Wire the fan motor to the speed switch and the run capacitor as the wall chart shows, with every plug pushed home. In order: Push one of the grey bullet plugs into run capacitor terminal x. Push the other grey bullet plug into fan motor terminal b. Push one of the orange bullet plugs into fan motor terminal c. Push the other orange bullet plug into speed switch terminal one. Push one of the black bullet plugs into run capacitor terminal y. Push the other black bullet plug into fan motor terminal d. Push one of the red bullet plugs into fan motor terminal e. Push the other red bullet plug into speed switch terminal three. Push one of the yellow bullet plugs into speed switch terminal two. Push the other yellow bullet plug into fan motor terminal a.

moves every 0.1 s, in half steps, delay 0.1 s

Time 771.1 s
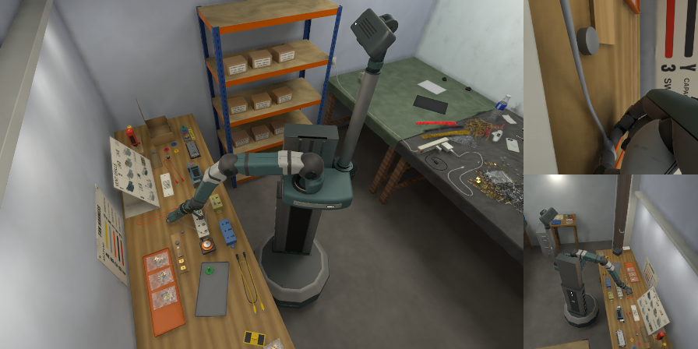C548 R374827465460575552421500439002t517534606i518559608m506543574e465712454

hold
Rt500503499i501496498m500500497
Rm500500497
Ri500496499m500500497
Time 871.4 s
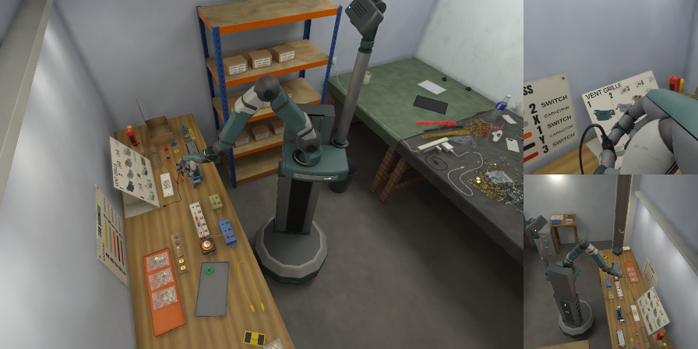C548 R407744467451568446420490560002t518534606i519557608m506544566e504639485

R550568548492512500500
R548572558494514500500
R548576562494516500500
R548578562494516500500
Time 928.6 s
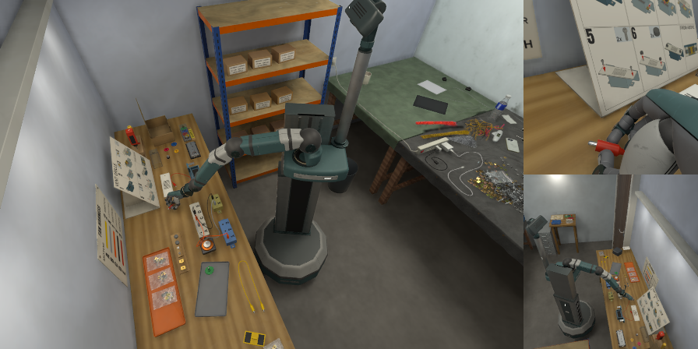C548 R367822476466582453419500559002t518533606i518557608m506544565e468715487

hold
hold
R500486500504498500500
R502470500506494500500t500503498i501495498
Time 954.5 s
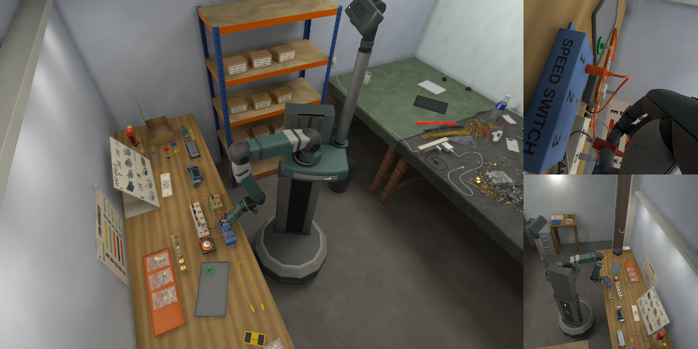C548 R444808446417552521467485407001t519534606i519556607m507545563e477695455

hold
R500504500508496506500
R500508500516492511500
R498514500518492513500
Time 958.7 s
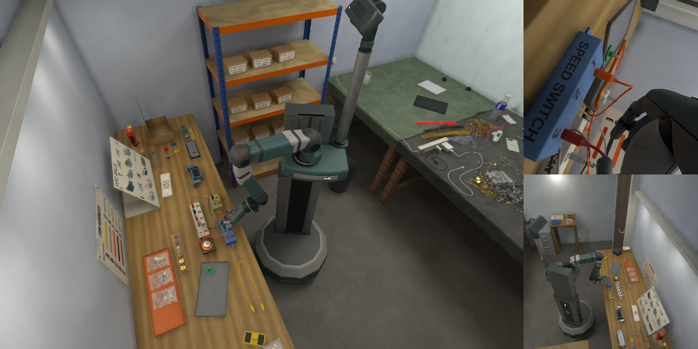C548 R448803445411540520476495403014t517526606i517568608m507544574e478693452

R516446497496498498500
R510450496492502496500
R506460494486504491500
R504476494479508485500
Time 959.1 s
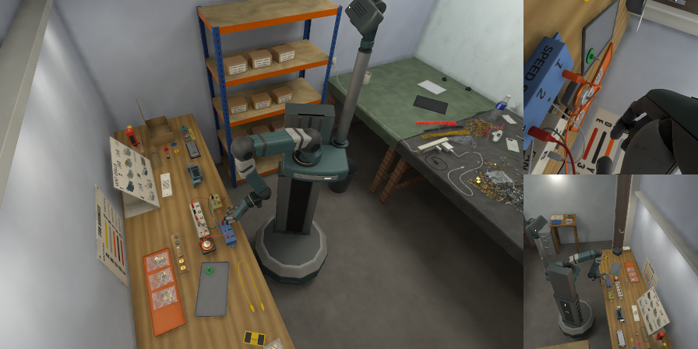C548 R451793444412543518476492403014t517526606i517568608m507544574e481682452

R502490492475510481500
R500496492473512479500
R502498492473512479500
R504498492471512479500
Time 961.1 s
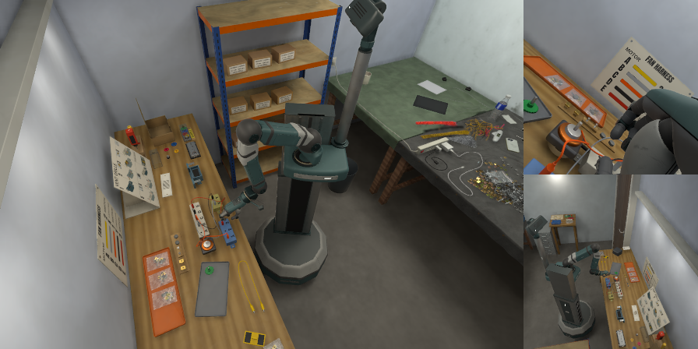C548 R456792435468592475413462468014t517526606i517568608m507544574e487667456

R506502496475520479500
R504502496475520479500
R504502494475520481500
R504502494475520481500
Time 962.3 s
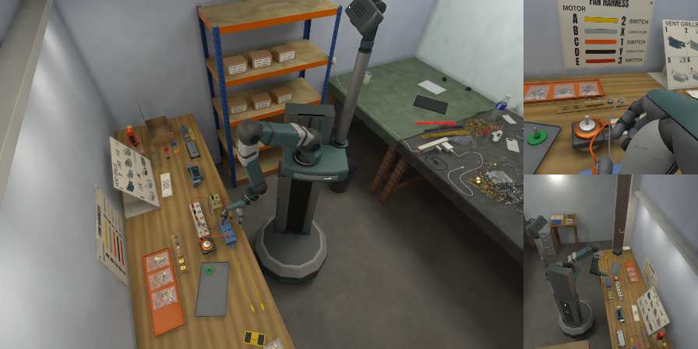C548 R461793430486577438402498521014t517526606i517568608m507544574e487667454

hold
R500500500500500500500
hold
B500500503
B500500514
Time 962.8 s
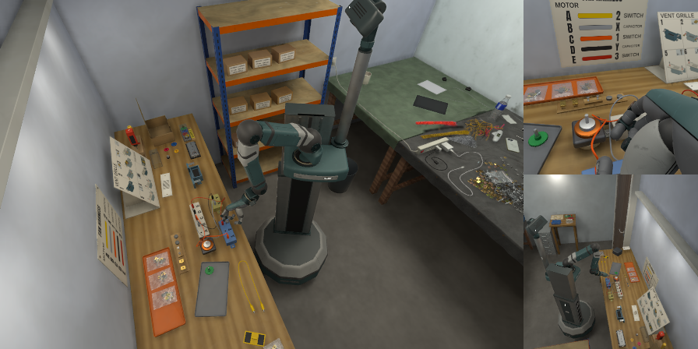C548 R461793430486577437402500522014t517526606i517568608m507544574e487667454

B500500532
R502500498 B500500550
B500500561
B500500565
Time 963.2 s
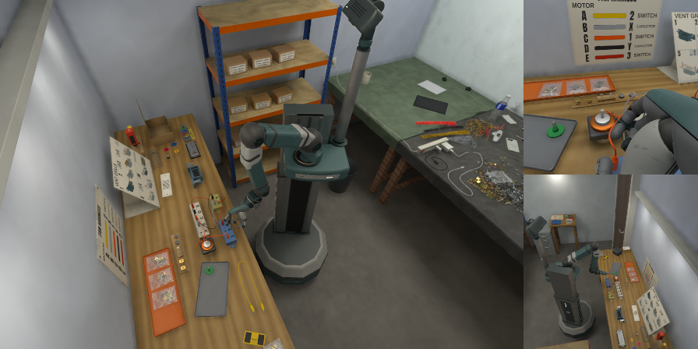C548 R469793420493577436401500511014t517526606i517568608m507544574e494667446

B500500561
B500500551
B500500536
B500500518
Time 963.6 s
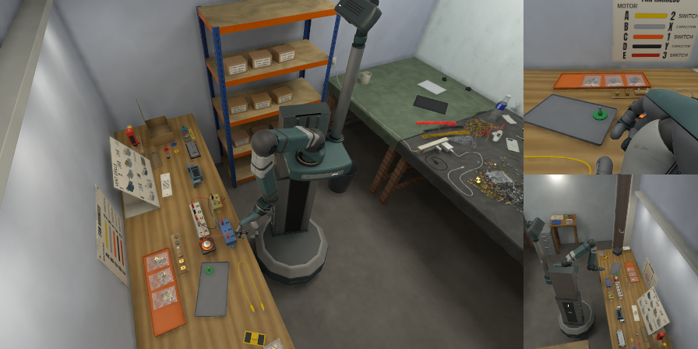C548 R485793407504577436400500494014t517526606i517568608m507544574e504668437

B506500504
R499500502 B517500499
B532500499
B544500499
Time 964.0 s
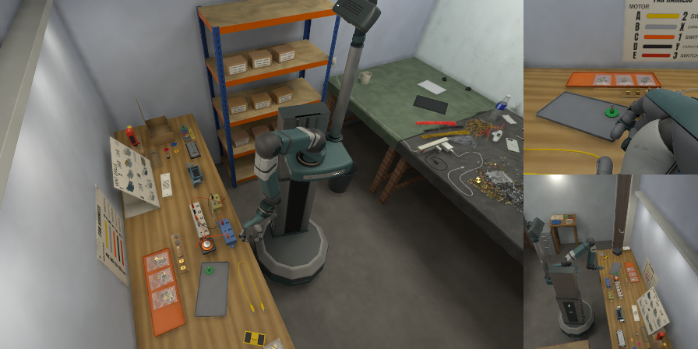C548 R487793402505577436400500493014t517526606i517568608m507544574e506668430

B554500499
R499500497 B559500500
B562500501
B560500501
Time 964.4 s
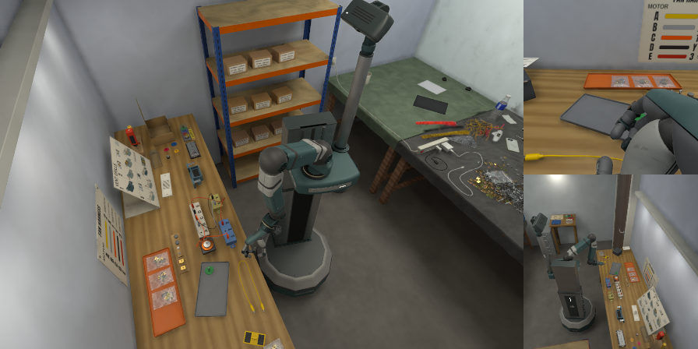C548 R492793379505577436400500493014t517526606i517568608m507544574e511667407

B554500500
B544500500
B533500500
B519500500
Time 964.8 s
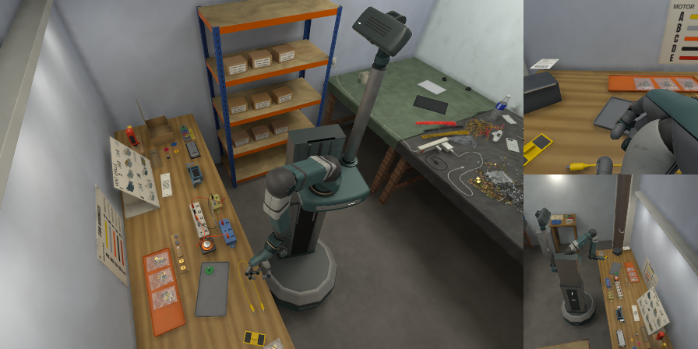C548 R496793358505577436400500493014t517526606i517568608m507544574e515667387

hold
hold
hold
hold
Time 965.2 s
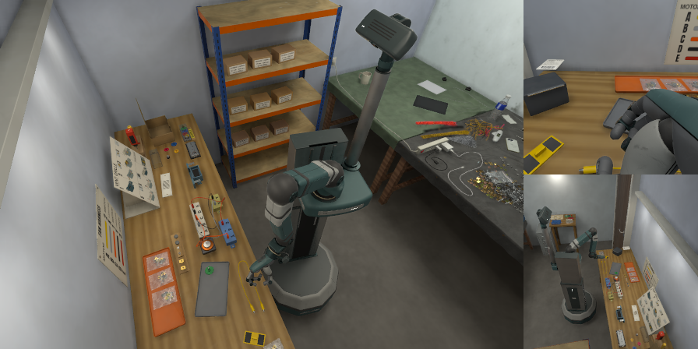C548 R497793355505577436400500493014t517526606i517568608m507544574e515667386

hold
hold
hold
R500518500
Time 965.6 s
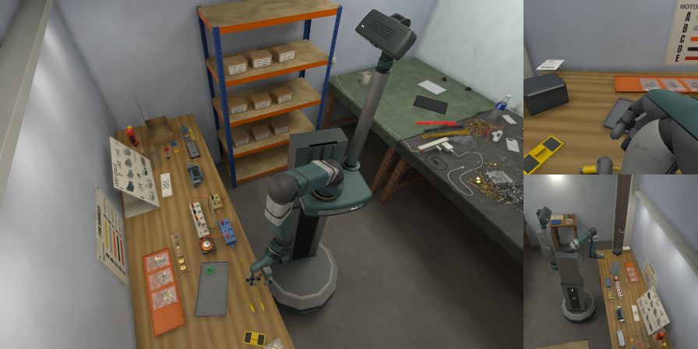C548 R497793355505577436400500493014t517526606i517568608m507544574e515667386

R501540498
R500558500498500499500
R500568500
R502572501498502499500
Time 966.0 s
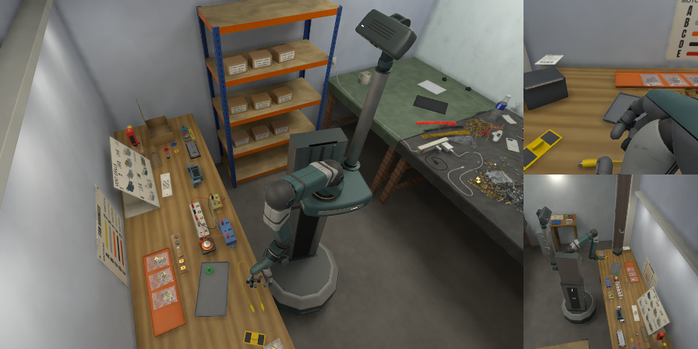C548 R497804355505576436400500493014t517526606i517568608m507544574e511680382

R500570500
R500562500497500501500
R499548502
R499526502
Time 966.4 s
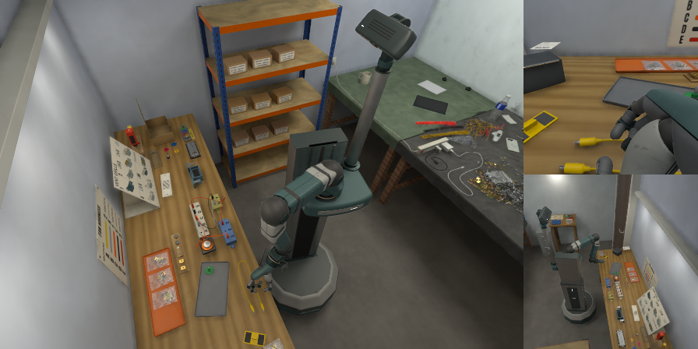C548 R497817355504575435400500493014t517526606i517568608m507544574e509694379

hold
hold
R500500500
R501502498
R503506486500498500500
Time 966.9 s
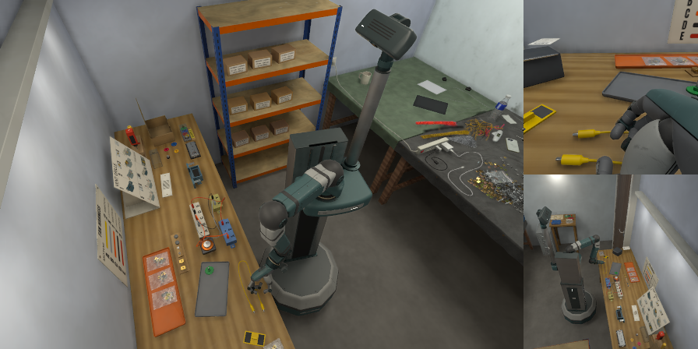C548 R497819355504575434400500493014t517526606i517568608m507544574e509696379

R505508474500494500500
R507512462500492500500
R510516457501492498500
R509518461501492498500
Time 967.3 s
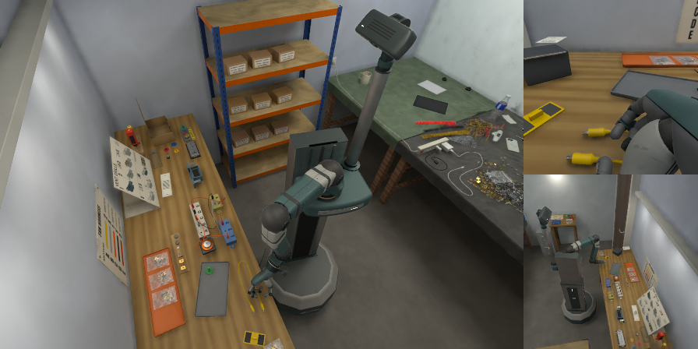C548 R498821349507575435401500489014t517526606i517568608m507544574e512697376

R508520471500494500500
R505524485
R502524494
R500522500
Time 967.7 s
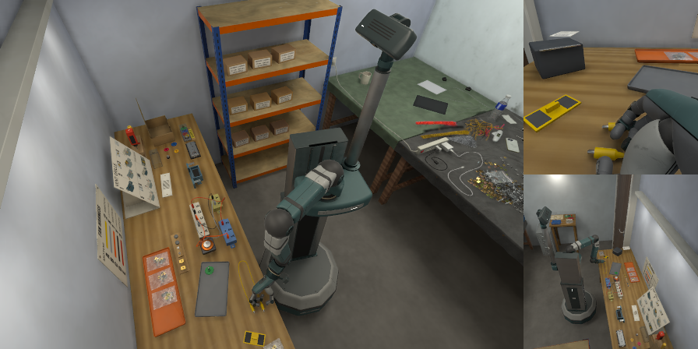C548 R500826343510575435401501485014t517526606i517568608m507544574e513702373

R500518500
hold
Rm499500500
Ri499500500
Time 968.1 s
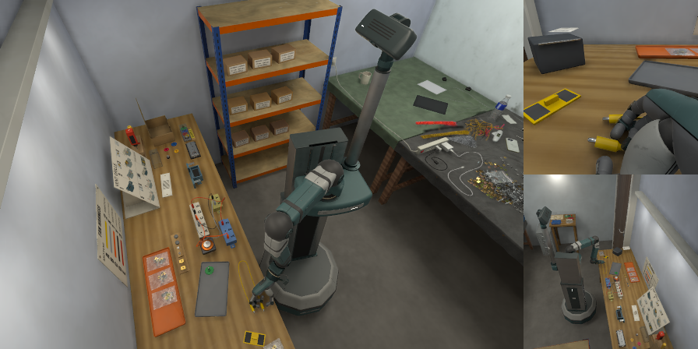C548 R500828343510575435401500485014t517526606i518568607m507544574e513704373

R502504501
Rm500500501
Rt500505500i500496500
hold
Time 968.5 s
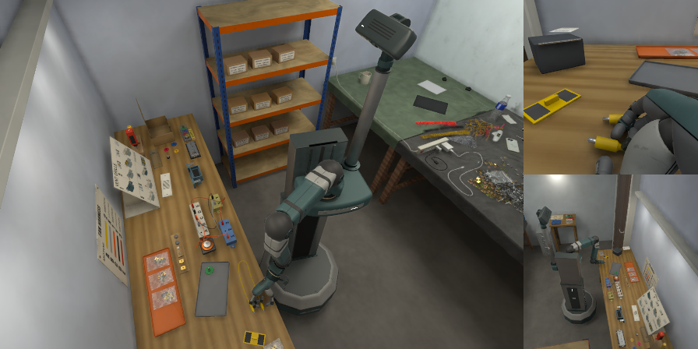C548 R500828343510575435401500485013t518527606i517567607m506543574e513704373

hold
Ri501496501
Ri500496501
Ri500496500
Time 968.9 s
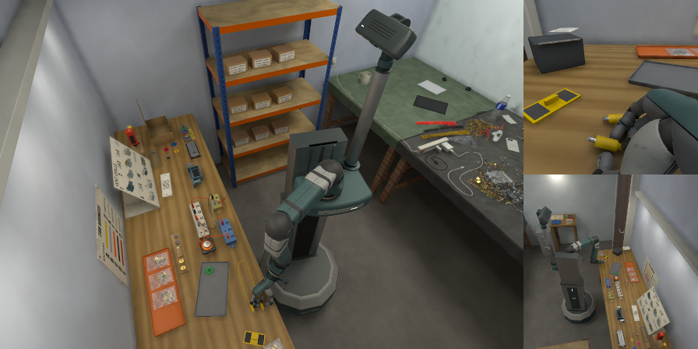C548 R499828344510575435401500485007t518531606i518563608m506543574e513704373

Rt500499500i500499500
Rt500502499i500497499m500500498
Ri500497499m500500497
R502504501m500500497
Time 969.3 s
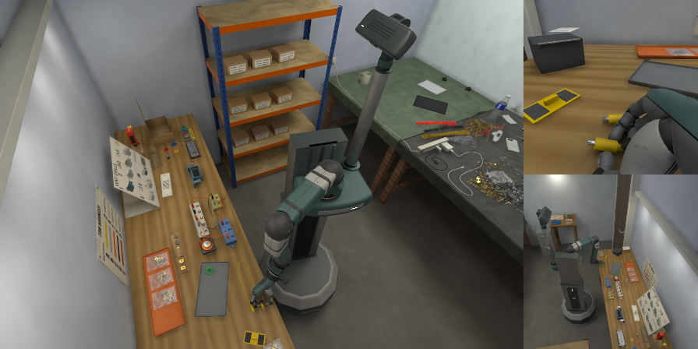C548 R499828344510575435401500485005t518532606i518561607m506543573e513704373

Rt500502500i500497500m500500497
Rm500500497
Rt500502500m500500497
Rt500502499i501498499m500500497
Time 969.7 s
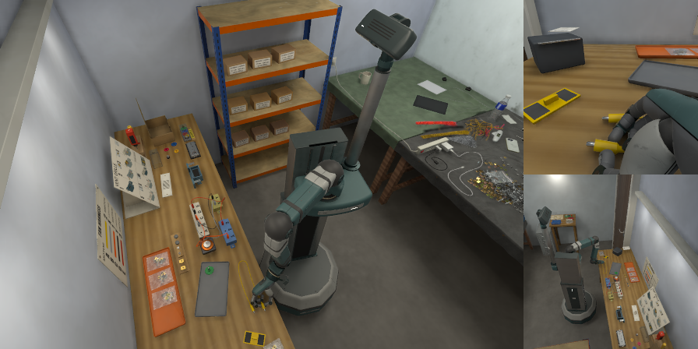C548 R500828344510575435401500485003t518534606i518559607m506543569e513704373

R501500498t500504499i501496499m500500497
R501492498t500504498m500500497
R500484500500500500500t500503499m500500497
R502478501t500502499i500498500m500501498
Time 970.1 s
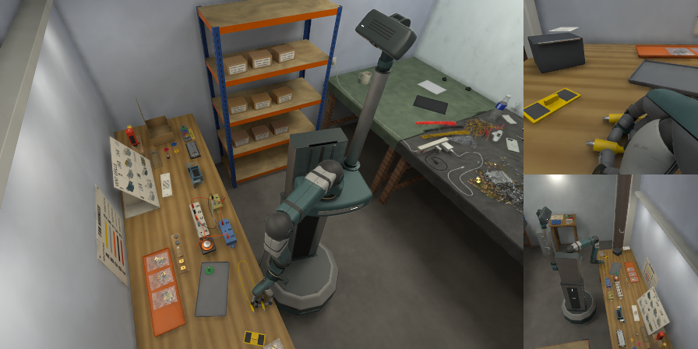C548 R500827343510575435401501485001t518534606i519558607m506543565e513702374

R500472500i500499500m500501500
R500468500m500501502
R500476500i500498499
R500488500m500500502
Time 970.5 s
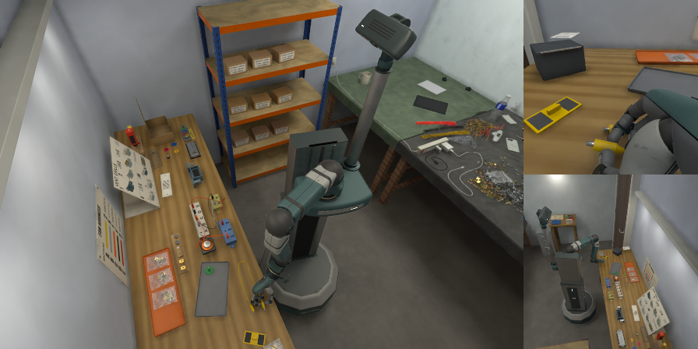C548 R500821344510575435401500485002t518534606i519558607m506545566e514696374

hold
hold
hold
R495482502501498503500t500504499i501495498
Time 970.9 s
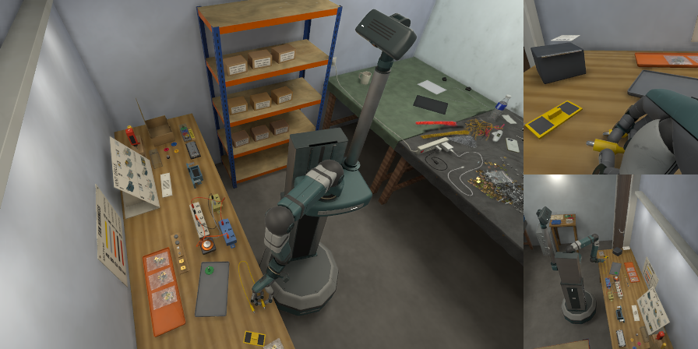C548 R500821344510575435401501485002t518534606i518558607m506544567e514696374

R489464509504498508500t500506498i501493497m500500499
R475452519508496513500m500500498
R463446528512494519500t500507497m500500497
R452444536517492525500i501494497m500501498
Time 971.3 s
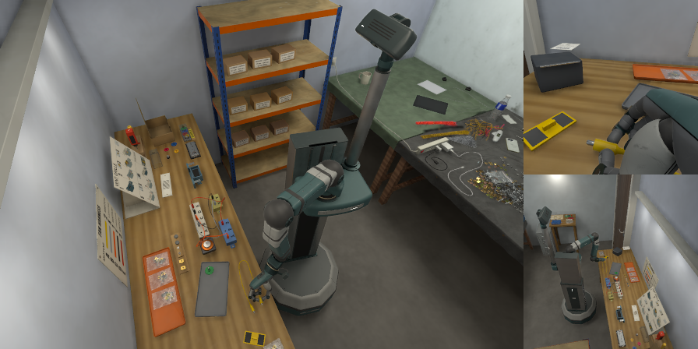C548 R494811347504580440402492482001t518534606i519557607m506544565e512686378

R448446541520490528500m500501498
R448446546521490531500
R450448548524492529500t500508496i501493497
R451450551524492527500
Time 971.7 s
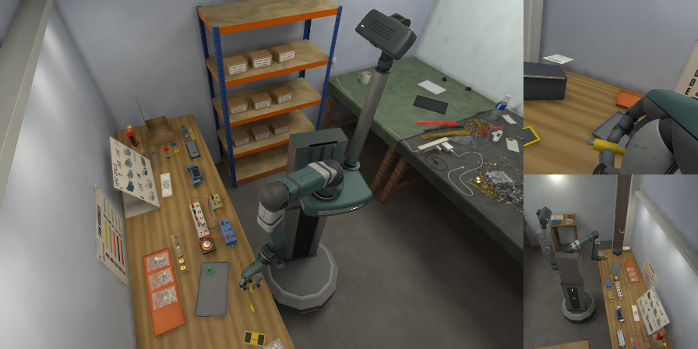C548 R483800357490588453407475473001t518535606i519557607m506545563e508675388

R450454553524492527500t500507497i501494497
R451466557526494528500
R451478562527494526500t500509496i501492496
R452488566527496526500t500511495i502491495
